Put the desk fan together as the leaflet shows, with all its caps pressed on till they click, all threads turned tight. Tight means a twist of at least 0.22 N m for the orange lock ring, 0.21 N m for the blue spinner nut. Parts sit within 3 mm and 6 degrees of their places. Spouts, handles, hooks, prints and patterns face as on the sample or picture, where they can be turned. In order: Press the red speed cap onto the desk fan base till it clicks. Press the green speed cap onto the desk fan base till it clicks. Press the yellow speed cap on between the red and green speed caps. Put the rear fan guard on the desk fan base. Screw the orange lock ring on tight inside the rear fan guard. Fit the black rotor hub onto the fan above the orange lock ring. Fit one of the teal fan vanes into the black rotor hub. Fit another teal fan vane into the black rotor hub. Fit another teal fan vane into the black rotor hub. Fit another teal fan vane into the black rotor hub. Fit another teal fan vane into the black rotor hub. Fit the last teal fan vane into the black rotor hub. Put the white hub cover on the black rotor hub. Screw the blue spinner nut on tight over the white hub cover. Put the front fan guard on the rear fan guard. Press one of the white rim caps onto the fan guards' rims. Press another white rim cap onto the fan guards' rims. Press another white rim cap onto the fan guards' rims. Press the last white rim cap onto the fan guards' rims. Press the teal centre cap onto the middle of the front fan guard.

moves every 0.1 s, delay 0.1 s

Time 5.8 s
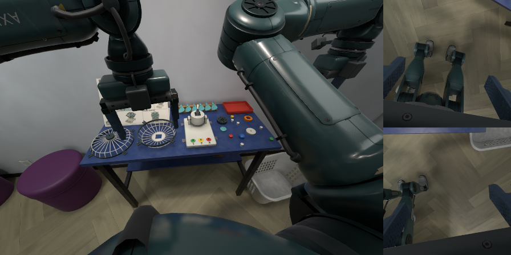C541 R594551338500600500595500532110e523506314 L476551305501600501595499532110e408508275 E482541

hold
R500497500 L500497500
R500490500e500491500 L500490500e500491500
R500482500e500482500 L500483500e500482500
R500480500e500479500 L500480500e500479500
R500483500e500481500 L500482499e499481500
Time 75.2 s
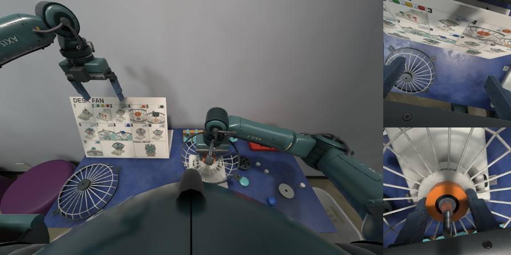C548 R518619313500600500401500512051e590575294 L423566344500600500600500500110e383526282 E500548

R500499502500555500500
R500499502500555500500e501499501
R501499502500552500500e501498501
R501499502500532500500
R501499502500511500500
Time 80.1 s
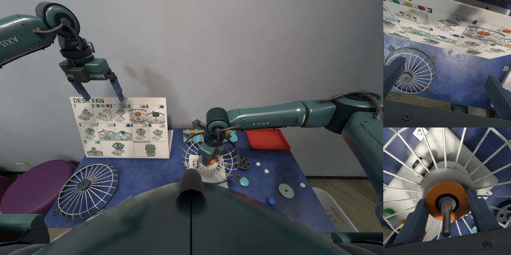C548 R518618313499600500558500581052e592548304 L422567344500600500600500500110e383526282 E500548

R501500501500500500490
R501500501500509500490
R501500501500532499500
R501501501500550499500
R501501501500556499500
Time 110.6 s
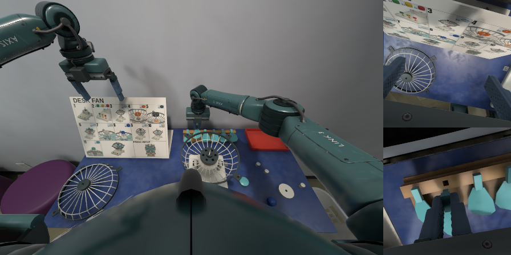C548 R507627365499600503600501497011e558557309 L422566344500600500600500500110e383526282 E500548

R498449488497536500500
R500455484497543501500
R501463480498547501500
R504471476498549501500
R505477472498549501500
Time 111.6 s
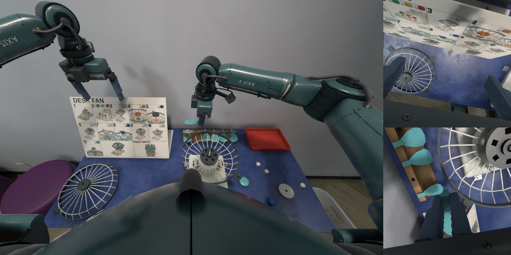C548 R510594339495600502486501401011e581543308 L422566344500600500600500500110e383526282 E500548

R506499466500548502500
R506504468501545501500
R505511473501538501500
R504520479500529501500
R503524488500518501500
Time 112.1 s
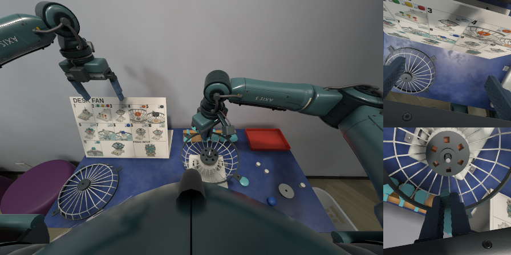C548 R513596323496600508419501442011e589545305 L422566344500600500600500500110e383526282 E500548

R501521495
R500514499500502500500
R500506500
R500501500
hold
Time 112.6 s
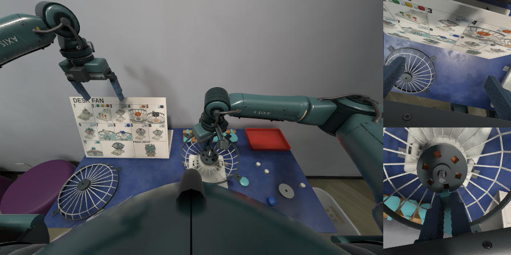C548 R514604320496600508412500452011e591551303 L422566344500600500600500500110e383526282 E500548

hold
R500501500
R500502499499500499500
R500503499498500499500
R499504500
R500505500
R500506500
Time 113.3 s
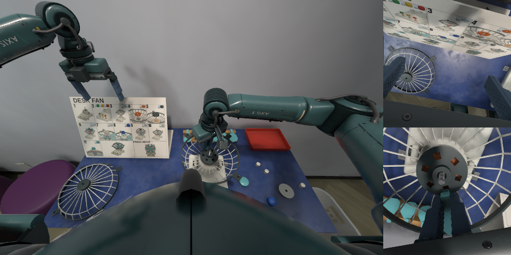C548 R514606320497600506412500452011e590551304 L422566344500600500600500500110e383526282 E500548

R500506500
R500506500
R500506500
R500506500
R500505500
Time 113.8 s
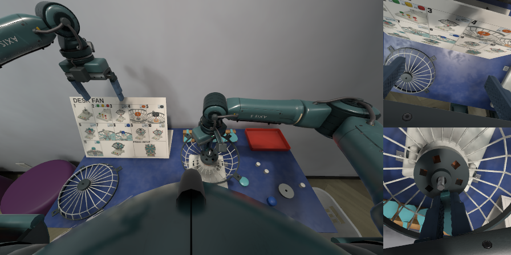C548 R514609320497600506412500452011e590553303 L422566344500600500600500500110e383526282 E500548

R500504500
R500503500
hold
hold
R500500500500500500510
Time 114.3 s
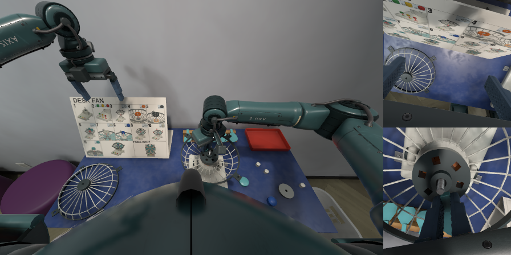C548 R514611320497600506412500452011e590554303 L422566344500600500600500500110e383526282 E500548

R500500500500500500508
hold
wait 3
R500499501
R500489501
R500476501500499500500
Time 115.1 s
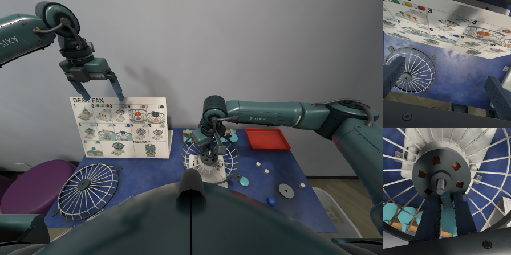C548 R514611320497600506412500452019e590554303 L422566344500600500600500500110e383526282 E500548

R504471507499491500500
R510472516498480499500
R517481526498467498500
R521492534498457498500
R523502536499452498500
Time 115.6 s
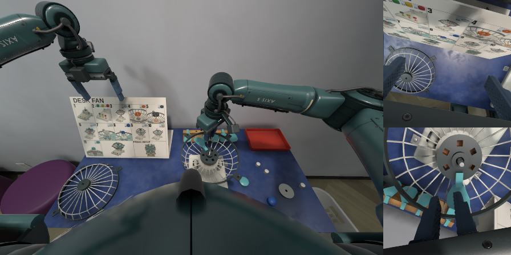C548 R518597327497600503430500428019e592546304 L422566344500600500600500500110e383526282 E500548

R523508536499450498500
R522514535500449498500
R521519533500448498500
R521524531501447498500
R520528530501446498500
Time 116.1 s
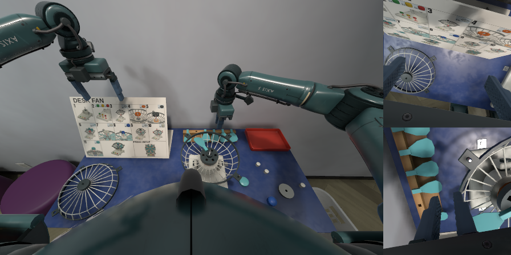C548 R531603346500600499517499402019e592546303 L422566344500600500600500500110e383526282 E500548

R519530528502446498500
R518532527502447499500
R516531524502450499500
R514529521502455499500
R511522517502465500500
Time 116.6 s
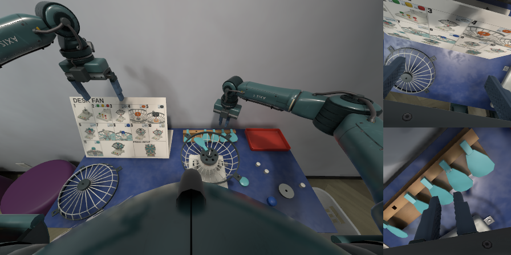C548 R541620362502600503592500461019e589551304 L422566344500600500600500500110e383526282 E500548

R507516511501476500500
R504509506501486500500
hold
hold
R500501500500500500509
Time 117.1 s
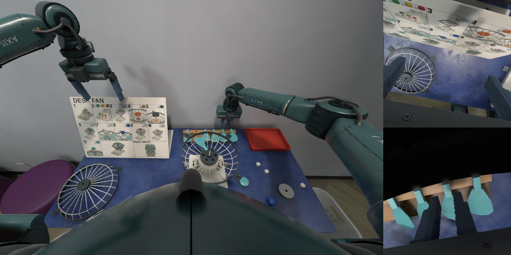C548 R545627367500600505600500500019e587555304 L422566344500600500600500500110e383526282 E500548

R500508500499499500500
R499516499498499501500
R499520499498500501500
R500520499
R500518499499500500500
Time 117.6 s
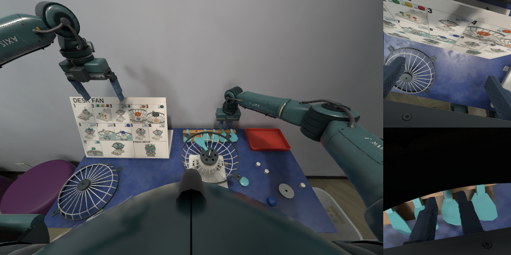C548 R545633367499600503600501501028e584557304 L422566344500600500600500500110e383526282 E500548

R500513500
R500507500
hold
hold
R500500500500500500472
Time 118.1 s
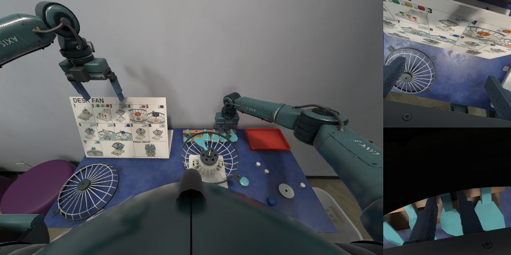C548 R545639367499600502600501501028e582561304 L422566344500600500600500500110e383526282 E500548

hold
hold
hold
hold
hold
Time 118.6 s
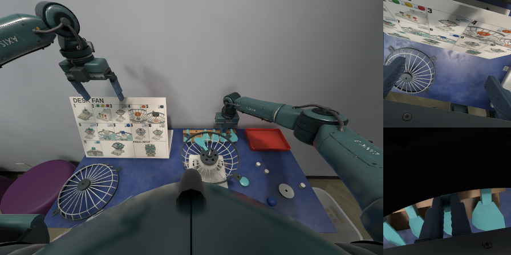C548 R545639367499600502600501501011e582561304 L422566344500600500600500500110e383526282 E500548

R500498500
R500490499
R500480498
R500472497
R499466496
R497456494499499500500
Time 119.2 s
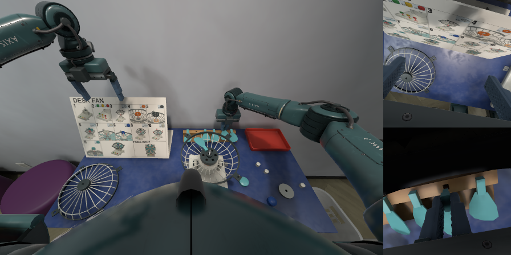C548 R545631366499600502600501501011e585557304 L422566344500600500600500500110e383526282 E500548

R494447492498497500500
R490444486498495499500
R487447479497493499500
R484455468497491499500
R483464458497490500500e511480496
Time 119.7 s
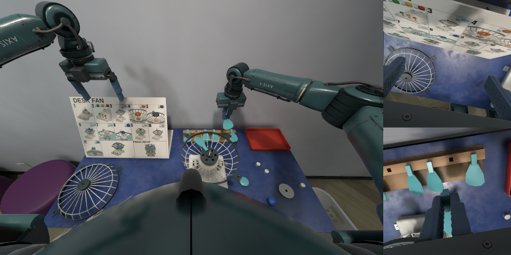C548 R540603359500600500600500508011e591544304 L422566344500600500600500500110e383526282 E500548

R482473450497489500500
R482481445497488499500
R481490443497487499500
R481497443497487499500
R481506443496487499500
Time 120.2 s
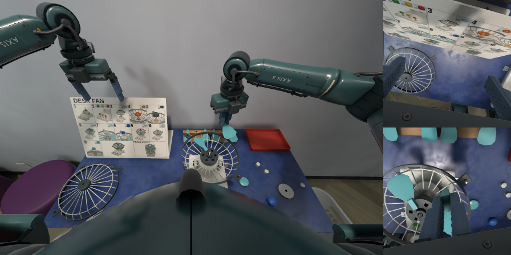C548 R530590332502600496595499530011e597537301 L422567344500600500600500500110e383526282 E500548

R481514446496488499500
R484524460497491499500
R489531474498494499500
R495528488498497500500
R498520496
